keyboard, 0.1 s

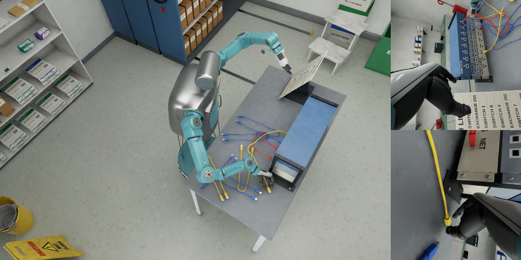R 314 1700 591, 17 68 -72, 97 0 23, 14, tips 15 27 124, 15 67 126, 6 44 74. L 479 1345 1257, 56 82 11, -20 0 98, 46, tips 15 -5 124, 15 -88 126, 6 -44 74. Base. Camera 2526, -7 85 52, 100 9 0

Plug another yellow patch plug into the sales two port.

R> d1 f4 s1 L> x1
